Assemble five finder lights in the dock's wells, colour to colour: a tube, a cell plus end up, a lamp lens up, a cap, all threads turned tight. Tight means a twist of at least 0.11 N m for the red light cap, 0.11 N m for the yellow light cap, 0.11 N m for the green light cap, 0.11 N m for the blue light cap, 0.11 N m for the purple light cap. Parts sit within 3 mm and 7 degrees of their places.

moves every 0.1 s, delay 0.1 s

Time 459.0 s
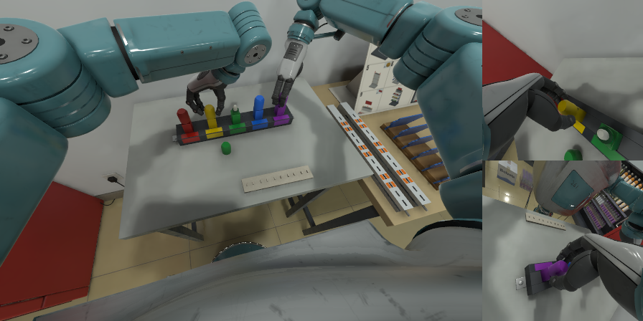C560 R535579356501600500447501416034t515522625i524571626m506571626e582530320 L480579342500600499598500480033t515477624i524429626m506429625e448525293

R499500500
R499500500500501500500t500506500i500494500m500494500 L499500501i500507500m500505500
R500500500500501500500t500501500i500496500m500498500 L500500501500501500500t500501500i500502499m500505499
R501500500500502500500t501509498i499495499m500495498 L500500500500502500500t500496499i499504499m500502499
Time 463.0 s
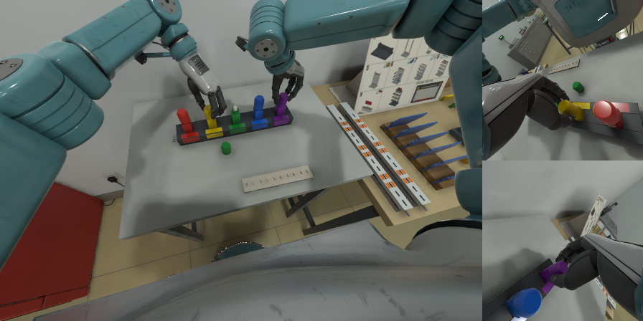C560 R534579355499600500585500553027t515525625i524567625m506568626e580514319 L480579342499600501418499557027t515475624i524432626m506433625e438533293

R500500500500476500500i500504500e517495494 L499500501500477500500t500503500i500497500m500496500e463502494
R501500500500461500500t500498500i500502500 L499500500500464500500
R500499500500451500500 L500500498500455500500
R500500500500445500500e547503479 L501500499500449499500e446494480
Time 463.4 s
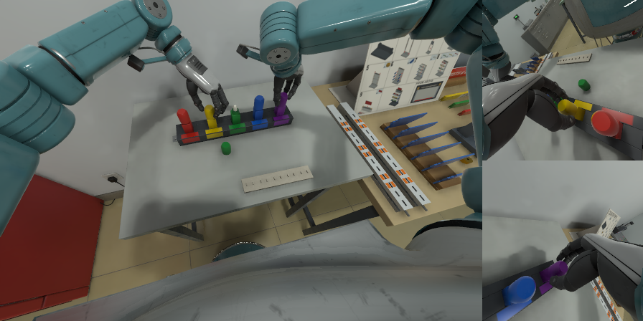C560 R535579356500600500557500583034t515522625i524571625m506571626e591514315 L480579342498600500403498522034t515478624i524429626m506429625e420534289

R501500500500445500500 L501500499500449499500
R501500499500448500500 L500499499501453499500e470474484
R501500500500452501500 L500499500501456499500
R500500500500455501500 L500500500500458499500
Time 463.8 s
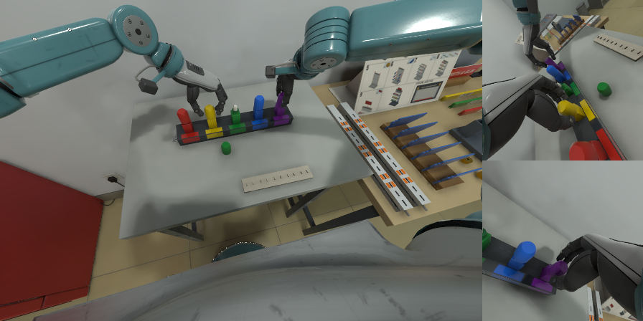C560 R535579355501600500483500599034t515522625i524571625m506571626e608517305 L480579342498600500411498454034t515478624i524429626m506429625e407524283

R500500501499457501500e517504487 L500500499500460499500
R501500501500458500500 L501500499500461499500e504491501
R501499501500459500500 L501500500500462499500e505510505
R500500501500460500500 L500500501500463499500
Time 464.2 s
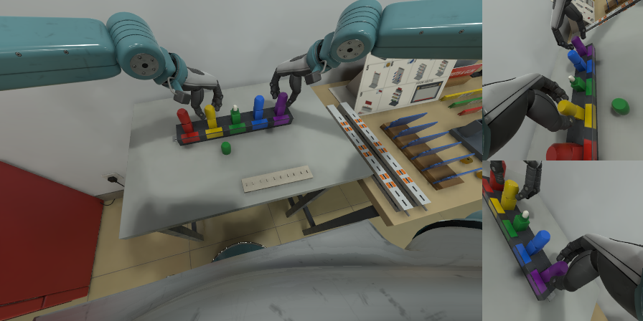C560 R535579355501600500429501570034t515522625i524571625m506571626e613518301 L480579341499600499450499413034t515478624i524429626m506429625e407520283

R499500501500459500500e496523508 L500499501501462500500
R500500500500455500500e490531513 L501499501501458500500
R501501500500451500500 L501500501500455500500
R500500501500446501500 L500500501500451500500
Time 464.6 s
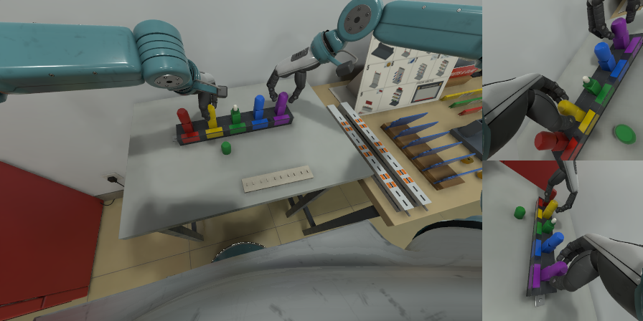C560 R535579356501600500401501517034t515522625i524571625m506571626e609528306 L480579342500600500505500400034t515478624i524429626m506429625e417519287

R499500500500445501500 L500501500500450500500
R499500500500462501500 L501500499500466500500
R500500500500484500500 L501500499500486500500
hold
